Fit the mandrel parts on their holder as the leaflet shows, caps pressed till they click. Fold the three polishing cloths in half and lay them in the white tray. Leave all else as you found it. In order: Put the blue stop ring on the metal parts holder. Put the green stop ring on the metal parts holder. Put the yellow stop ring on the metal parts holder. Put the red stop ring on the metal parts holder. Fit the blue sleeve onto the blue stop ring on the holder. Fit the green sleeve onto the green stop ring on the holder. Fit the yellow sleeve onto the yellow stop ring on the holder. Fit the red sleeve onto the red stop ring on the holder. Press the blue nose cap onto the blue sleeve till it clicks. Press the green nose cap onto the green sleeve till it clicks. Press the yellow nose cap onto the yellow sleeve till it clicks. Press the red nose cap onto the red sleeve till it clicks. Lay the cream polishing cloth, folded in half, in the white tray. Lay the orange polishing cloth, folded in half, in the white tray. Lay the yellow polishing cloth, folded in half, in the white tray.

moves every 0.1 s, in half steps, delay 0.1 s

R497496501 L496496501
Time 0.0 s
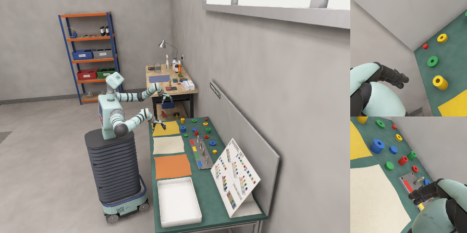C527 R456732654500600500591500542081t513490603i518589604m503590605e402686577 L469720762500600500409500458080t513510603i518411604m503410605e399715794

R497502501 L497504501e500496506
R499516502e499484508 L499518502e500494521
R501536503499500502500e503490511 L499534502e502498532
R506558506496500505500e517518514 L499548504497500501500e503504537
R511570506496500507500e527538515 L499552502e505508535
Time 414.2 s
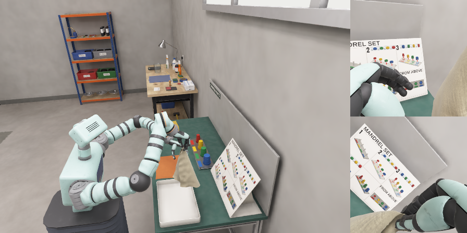C527 R505667494501600501599499513000t513536606i517544606m504541606e457669438 L500705525510566425401500487052t513493604i518428605m503428605e425689611

Rt501515495
hold
hold
hold
hold
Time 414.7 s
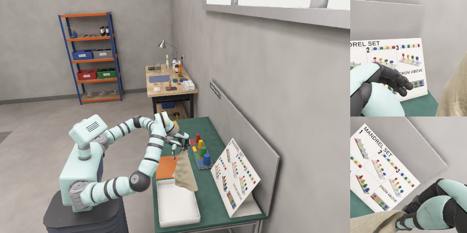C527 R505667494501600501599499513000t513536606i517545606m504541606e457669438 L500705525510566425401500487052t513493604i518428605m503428605e425689611

hold
hold
hold
hold
hold
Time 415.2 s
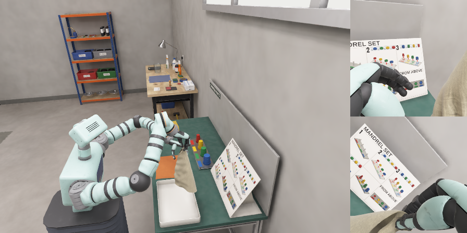C527 R505667494501600501599499513000t513536606i517545606m504541606e457669438 L500705525510566425401500487052t513493604i518428605m503428605e425689611

hold
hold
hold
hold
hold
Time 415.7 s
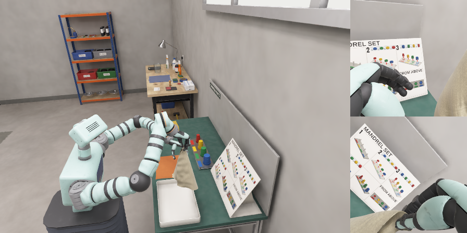C527 R505667494501600501599499513000t513536606i517545606m504541606e457669438 L500705525510566425401500487052t513493604i518428605m503428605e425689611

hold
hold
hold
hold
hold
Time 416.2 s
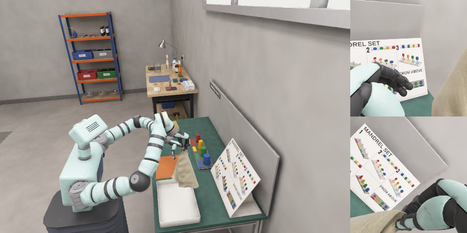C527 R505667494501600501599499513000t513536606i517545606m504541606e457669438 L500705525510566425401500487052t513493604i518428605m503428605e425689611

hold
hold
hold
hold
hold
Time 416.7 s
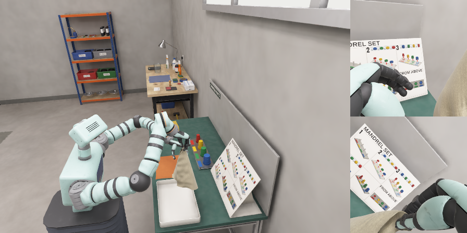C527 R505667494501600501599499513000t513536606i517545606m504541606e457669438 L500705525510566425401500487052t513493604i518428605m503428605e425689611

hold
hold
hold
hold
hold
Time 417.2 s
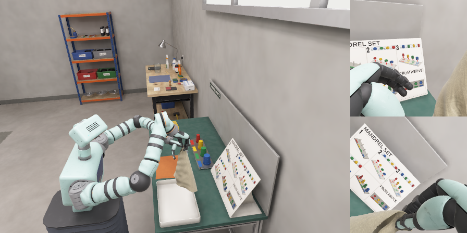C527 R505667494501600501599499513000t513536606i517545606m504541606e457669438 L500705525510566425401500487052t513493604i518428605m503428605e425689611

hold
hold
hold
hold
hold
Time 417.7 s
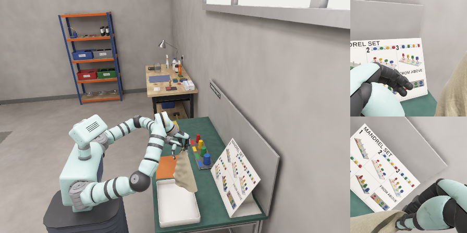C527 R505667494501600501599499513000t513536606i517545606m504541606e457669438 L500705525510566425401500487052t513493604i518428605m503428605e425689611

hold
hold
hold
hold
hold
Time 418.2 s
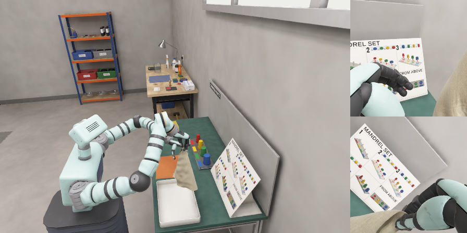C527 R505667494501600501599499513000t513536606i517545606m504541606e457669438 L500705525510566425401500487052t513493604i518428605m503428605e425689611

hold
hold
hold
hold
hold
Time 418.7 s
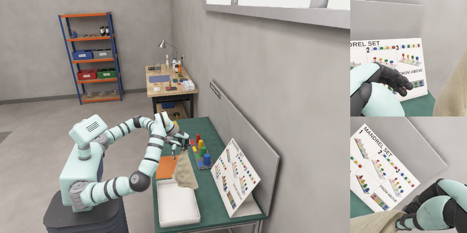C527 R505667494501600501599499513000t513536606i517545606m504541606e457669438 L500705525510566425401500487052t513493604i518428605m503428605e425689611

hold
R496498499500502500500 L494498500500496500500t500497500i500502500m500502500
R497498501500506500500 L492498499498494499500i500501500m500501500
R497496501500510500500 L489500501496490499500t500492500i500504500m500502500
R497494501500512500500 L485502501496486499500t500498500m500503500
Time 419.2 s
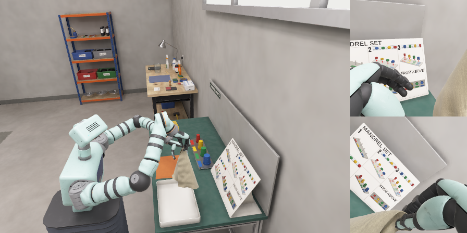C527 R506668494500600500599500511000t513536606i517545606m504541606e456669438 L499705525511565425401500485049t513491604i518429605m503429605e424689612

R497496501500514500500 L482502503497484497500t500494500i500504500
R499496502500516500500 L480502502497482497500t500501500i500501500
R499496504500516500500 L480502502496480499500
R499496504500516500500 L481502500496480499500t500503500
R499496502501516498500 L481504500494482498500
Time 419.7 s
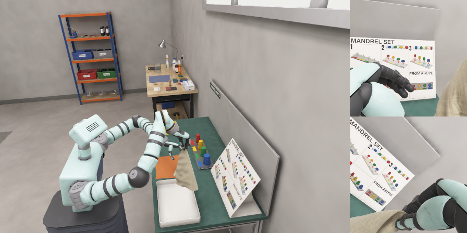C527 R506667495500600500600500498000t513536606i517545606m504541606e455666440 L496707527525562426405501469042t513487604i518433605m503432605e422690614

R499496502501518498500 L481502500494482498500
R499496502500518500500 L481502500497480497500
R497496503500516500500 L482504498497480497500
R497498503498516499500 L484504497496482499500
R499496502498516499500 L484504497496482499500
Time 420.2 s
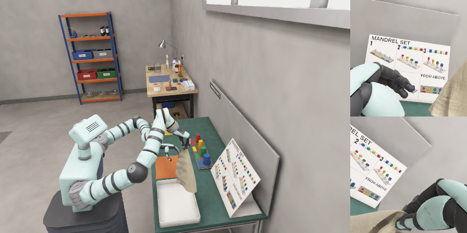C527 R507667496500600501598500481000t513536606i517545606m504541606e454662444 L491708527540558429412501452044t513489604i518432605m503432605e423692614

R499496502500516500500 L487504496494480498500
R499496504500516500500 L487504494495480496500
R499496504500516500500 L489504490497482497500e524552476
R499496502501516498500i500487495 L490504491499482497500e531610462
R499498502501518498500 L492504491497480495500e529642444
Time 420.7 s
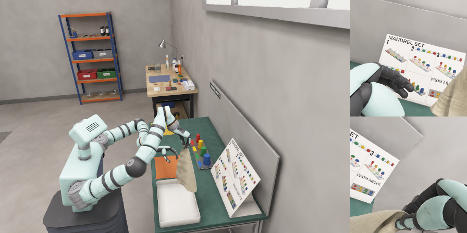C527 R507667497500600500594500466000t513536606i517545606m504541606e452659448 L489710526553554434422500437044t513489604i518432605m503432605e427697610

R499498504500518500500e489486522 L494506492497480495500e520638431
R497494501500516500500 L494506492497480495500e511622421
R496494501500516500500 L494504492497480495500e503604419
R497496503500516500500 L495504490498480493500e499584420
R499496504501516498500 L495506488498478493500e496568423
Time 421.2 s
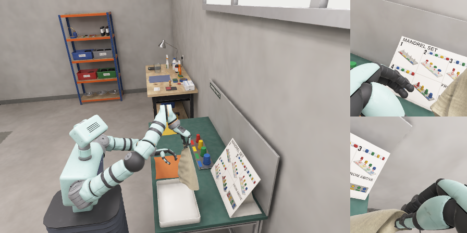C527 R508667498500600500587500451000t514536606i519545606m504541606e449655454 L488711525566550444435501424044t513489604i518432605m503432605e431730592

R499498504500516500500e489492528 L498508487497478495500e492556428
R499498502500516500500 L498506487497480495500e490544434
R497496503501516498500 L496504486497480495500e490536440
R497496503501518498500 L498506487497480495500e491530443
R499496504500518500500 L498506487498480493500e489526448
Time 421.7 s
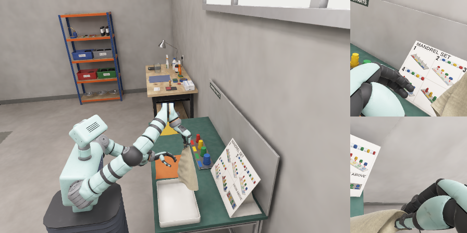C527 R509667500500600500579500438000t514536606i519545606m504541606e446653461 L488713523578546456450501413044t513489604i518432605m503432605e429745572

R499496502498516499500 L498506487498480493500e489522450
R499496504498516499500 L498504487497480495500e486516451
R497498503500516500500 L498504487497482495500e486514453
R495498503501514498500 L498504487497482495500e487512456
R496498501499510497500 L500506487497480495500e487512456
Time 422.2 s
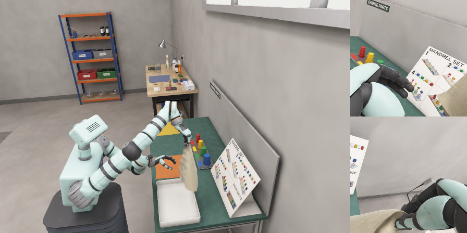C527 R509666501499600500568501427000t514536606i519545606m504541606e443654473 L488715520586541470467501406044t513489604i518432605m503432605e425751558

R494498498498506499500 L500504487497482495500e488508460
R494498498500504500500 L499502489497486495500e489506469
R494498498501504498500e496508513 L499502491499490497500e491504476
R492498498499504497500e506502494 L497500495501492498500e493502483
Re506502496
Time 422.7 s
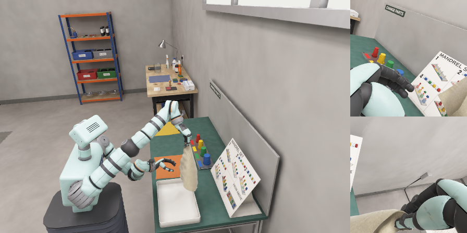C527 R509666501500600500563500422000t514536606i519545606m504541606e440657481 L489717517591537483481500402044t513489604i518432605m503432605e421754547

L498498499
hold
hold
hold
hold
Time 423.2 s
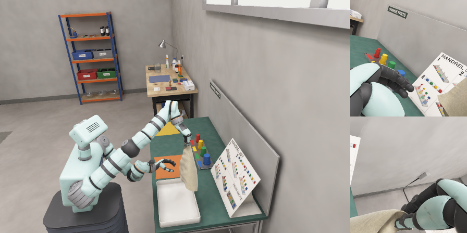C527 R509666501501600500562499422000t514536606i519545606m504541606e440657481 L489717517592537484483500401044t513489604i518432605m503432605e420754546

hold
hold
R494498498
hold
hold
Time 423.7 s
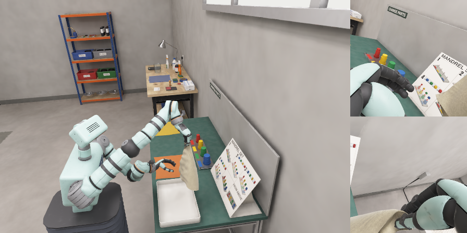C527 R509666501501600500562499422000t514536606i519545606m504541606e440657481 L489717517592537484483500401044t513489604i518432605m503432605e420754546

hold
hold
hold
hold
hold
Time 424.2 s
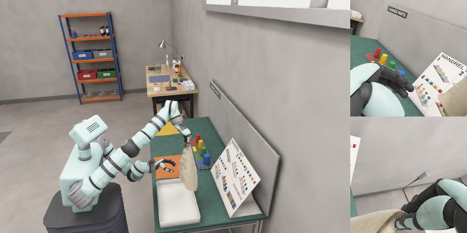C527 R509666501501600500562499422000t514536606i519545606m504541606e440657481 L489717517592537484483500401044t513489604i518432605m503432605e420754546

hold
hold
hold
hold
hold
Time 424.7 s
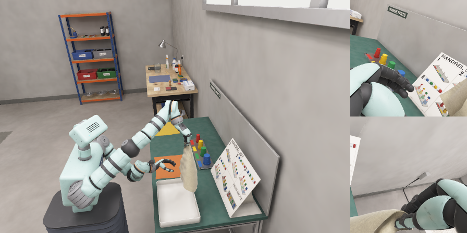C527 R509666501501600500562499422000t514536606i519545606m504541606e440657481 L489717517592537484483500401044t513489604i518432605m503432605e420754546

hold
L497496501498504499500t500497500i500503500m500503500
L497496503499508497500i500502500m500501500
L496498505499510497500t500492499i500505499m500503499
L496498505499514497500t500500501i500501500m500501500
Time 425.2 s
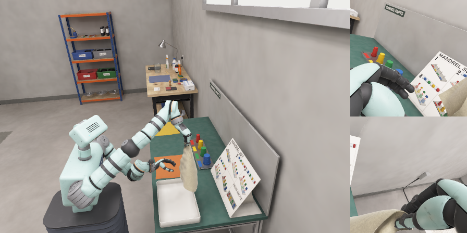C527 R509666501501600500562499422000t514536606i519545606m504541606e440657481 L489717517591536481479500402040t513487604i518434605m503434605e420754548

L496498507499520497500t500494500i500504500m500503500
L494498506499522497500t500501500i500500501m500501500e494510538
L494498506499522497500t500495499i500504500m500501500e489512534
L495496509499522497500t500502500i500499500e491508539
L495496509499522496500
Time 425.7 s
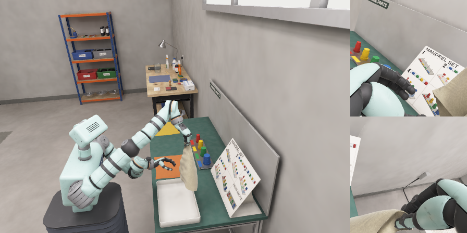C527 R509666501501600500562499422000t514536606i519545606m504541606e440657481 L488717519587533463461499408033t513482604i518438606m503436605e419757557

L496496507499522496500
L496498505497522497500
L498498508497522497500
L498498508499522497500
L498498506499522497500e486504536
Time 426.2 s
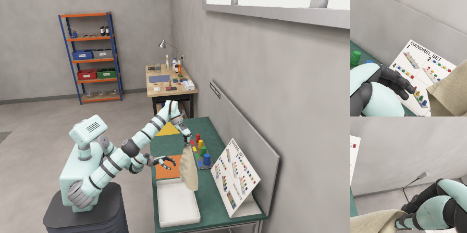C527 R509666501501600500562499422000t514536606i519545606m504541606e440657481 L487717520578530445443499418036t513485604i518436605m503436605e418757570

L501498504499522497500e482510524
L501498504499522496500e483508526
Re503504497 L501498503497522495500
L503498503497522497500
L506498502497522497500
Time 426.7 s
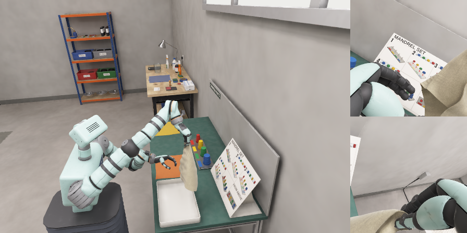C527 R509666501501600500562499422000t514536606i519545606m504541606e440657481 L488717521566526430427499432036t513485604i518436605m503436605e414759579

L506500502495522496500
L506500500494522498500
L509500499496522499500
L511500497497522497500
L511500497495522496500
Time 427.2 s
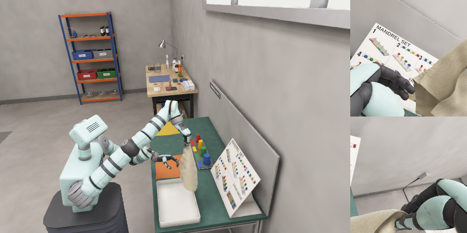C527 R509666501501600500562499422000t514536606i519545606m504541606e440657481 L490718521550522416414499448036t513485604i518436605m503436605e413755590

L512502495494522498500
L514502496494522498500
L514502496495520496500e504470533
L514500496495520496500e507466532
L512500495494522498500e510464528
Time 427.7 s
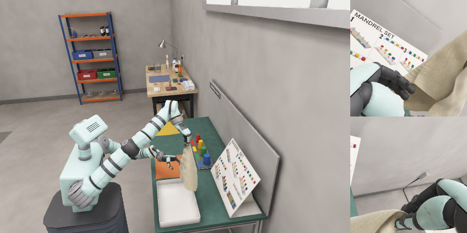C527 R509666501501600500562499422000t514536606i519545606m504541606e440657481 L494719520533517407406499466036t513485604i518436605m503436605e413749599

L512502495496522499500e512462527
L512500495497520497500
L511500497497516497500
L507498498498512499500
L503498497498508499500
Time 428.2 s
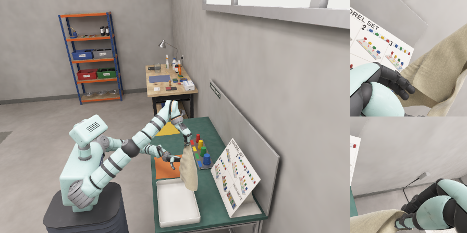C527 R509666501501600500562499422000t514536606i519545606m504541606e440657481 L497720519516512402401500484036t513485604i518436605m503436605e416739605

L501498496
hold
hold
hold
hold
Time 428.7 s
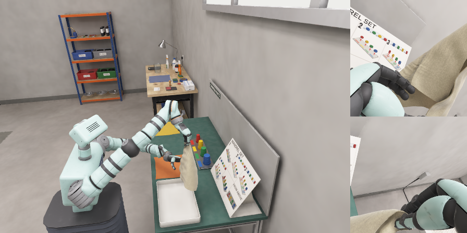C527 R509666501501600500562499422000t514536606i519545606m504541606e440657481 L497720519514511402401500486036t513485604i518436605m503436605e417736607

hold
L497496495
hold
hold
hold
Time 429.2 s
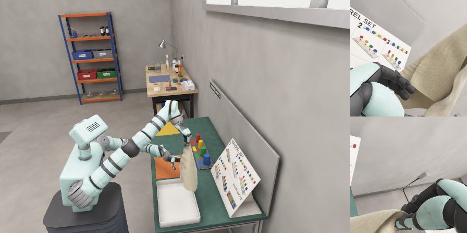C527 R509666501501600500562499422000t514536606i519545606m504541606e440657481 L497720518514511402401500486036t513485604i518436605m503436605e417737607

L498498493t500495500i500506500m500505500
L497498489
L499498485
L502498482t500499500i500501500
L503500478t500496499i500504499m500501500
